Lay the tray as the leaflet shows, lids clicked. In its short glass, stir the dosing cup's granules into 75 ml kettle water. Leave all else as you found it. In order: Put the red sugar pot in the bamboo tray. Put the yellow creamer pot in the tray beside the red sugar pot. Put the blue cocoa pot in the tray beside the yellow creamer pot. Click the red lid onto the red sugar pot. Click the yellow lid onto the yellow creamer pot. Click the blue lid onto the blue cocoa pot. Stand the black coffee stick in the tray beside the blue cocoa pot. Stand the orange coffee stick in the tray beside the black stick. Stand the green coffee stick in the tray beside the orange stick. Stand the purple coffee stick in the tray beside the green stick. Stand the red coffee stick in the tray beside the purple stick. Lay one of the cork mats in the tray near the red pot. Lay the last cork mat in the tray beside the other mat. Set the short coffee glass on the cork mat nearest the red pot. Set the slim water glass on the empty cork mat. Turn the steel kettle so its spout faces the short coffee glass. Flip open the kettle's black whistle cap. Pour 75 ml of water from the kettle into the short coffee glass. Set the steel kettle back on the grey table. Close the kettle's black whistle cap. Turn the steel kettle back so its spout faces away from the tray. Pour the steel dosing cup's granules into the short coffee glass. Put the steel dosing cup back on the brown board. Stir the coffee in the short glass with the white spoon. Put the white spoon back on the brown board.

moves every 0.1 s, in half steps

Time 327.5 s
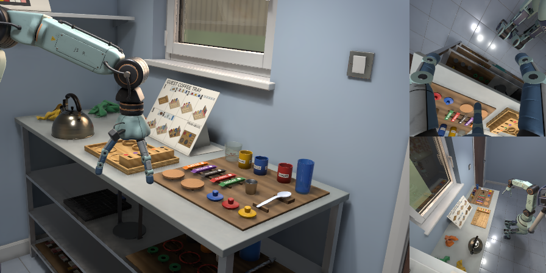C516 R457594504501600500432501573142t500418647i571541647m429541647e373509510

hold
R500496500
R500486500e500488498
R500474500e500472498
R500462500e500462498
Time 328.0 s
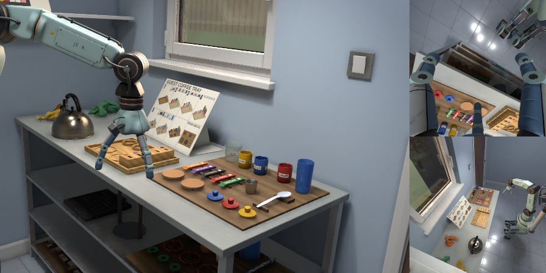C516 R457590504501600500432501573142t500418647i571541647m429541647e373506509

R500454500e498460498
R500450500e498460498
R500456502e500460498
R502456502e500460498
R502460500e500460498
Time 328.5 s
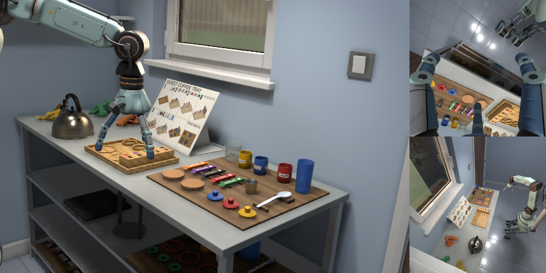C516 R458578505501600500432501573142t500418647i571541647m429541647e373495509

R500460500e500458498
R500460500e500456498
R502458502e500454498
R502456502e500454498
R500458500500500500500e500452498
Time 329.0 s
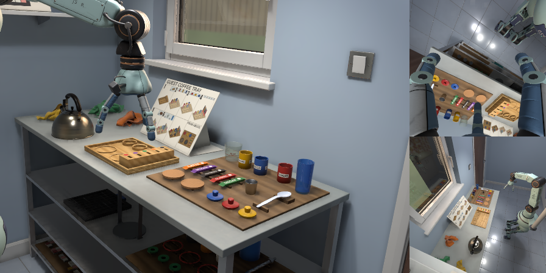C516 R458565505501600500432501573142t500418647i571541647m429541647e373483508

R500460500e500450498
R500462500e502450498
R502464500e502450498
R500472500e504452496
R498482498e504462498
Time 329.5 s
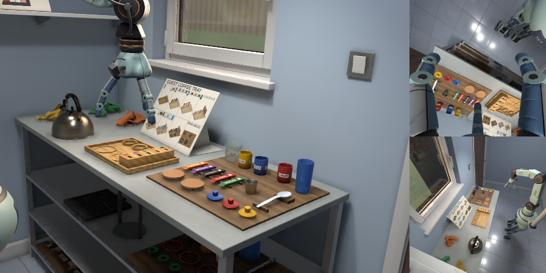C516 R458556505501600500432501573142t500418647i571541647m429541647e374470508

hold
R498504498
hold
hold
hold
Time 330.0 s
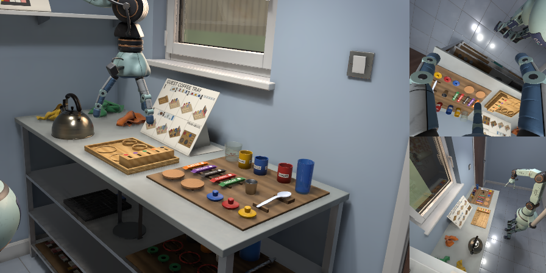C516 R457556504501600500432501573142t500418647i571541647m429541647e374468507

R523518546500492498500t500507500i494497500m506497500
R539540589502484496500t500512500i490494500m510494500
R542550606503482494500t500511500i490494500m510494500
R542546602503482494500t500509499i491495499m509495499
R542546602505482493500t500506500i491495500m509495500
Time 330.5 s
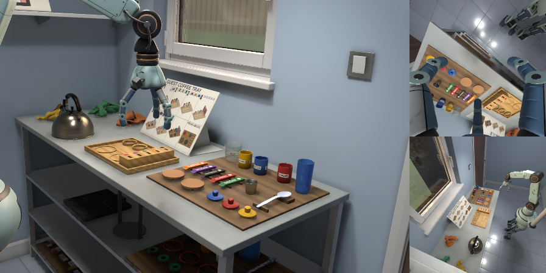C516 R466565524504600501423502564120t500432647i559534647m441534647e383471512

R544548606505480491500t500505500i490495500m510495500
R544548604505482491500t500505500i490494500m510494500
R544550606505482491500t500507500i490494500m510494500
R544548604503482494500t500508500i490494500m510494500
R544546602503482494500t500508500i491495500m509495500
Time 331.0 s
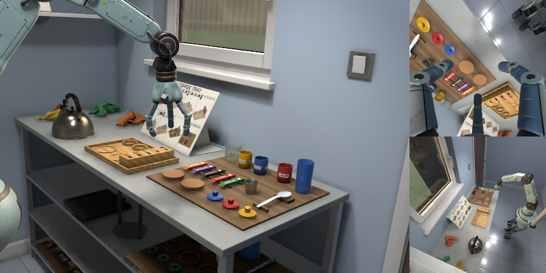C516 R479580556510599505413506548088t500443647i542525647m458525647e398480524

R544548602505482491500t500508500i496498500m504498500
R544548604505482491500t500509500i497498500m503498500
R544548606505480491500t500509500
R544548602505480491500t500501500i494496499m506496499
R544548604505482491500t500509499i485491497m515491497
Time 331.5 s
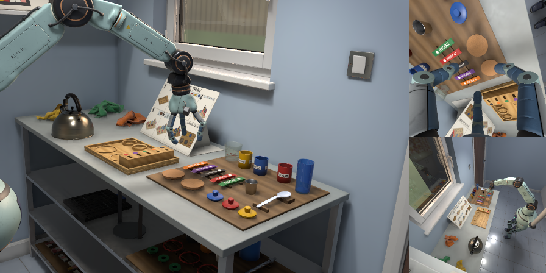C516 R491593584514598511406510532071t500453647i536521646m464521646e411495538

R544550606503482494500t500504499i496498499m504498499
R544548604503482494500t500502500i505503501m495503501
R544548602505482491500
R544548604505482491500
R541546596505482491500
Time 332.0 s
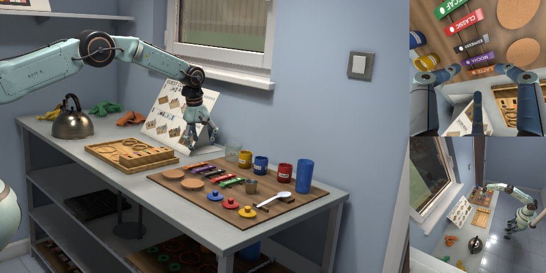C516 R502606613517597516402515516071t500456647i538522647m462522647e421522553

R526530560503488494500
R510508519
hold
R502498500
hold
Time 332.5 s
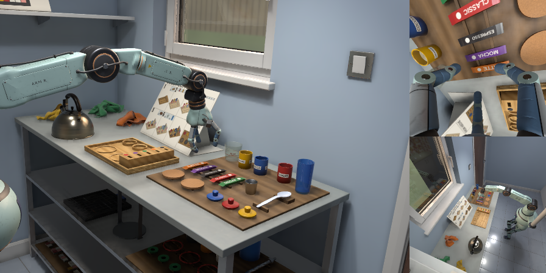C516 R505608617519597517402517513072t500456647i538522647m462522647e423534557

hold
hold
B502497500
B506493500
B510488499
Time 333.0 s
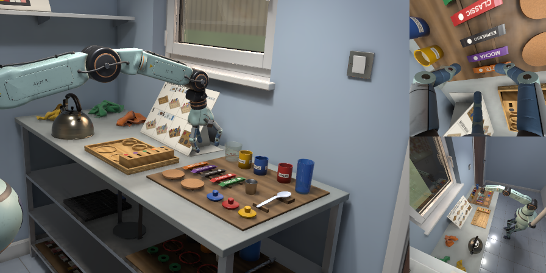C516 R506608617519597518402517513072t500456647i538522647m462522647e425534557

B514483499
B518478498
B522473498
B524470498
B526467498
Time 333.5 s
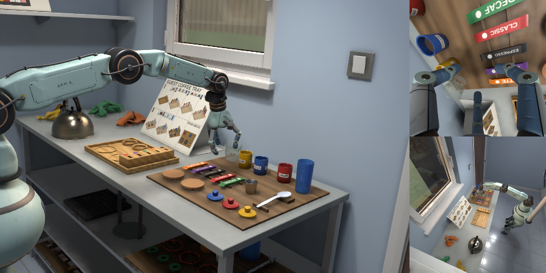C516 R526609614519597517402517514072t500456647i538522647m462522647e441533554

B528466498
B530464498
B530463498
B530463498
B529464498
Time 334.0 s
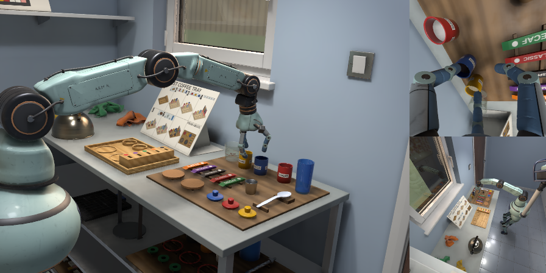C516 R552609609519597517403517515072t500456647i538522647m462522647e467534550

B528466498
B526468498
B523471498
B521474498
B518479498
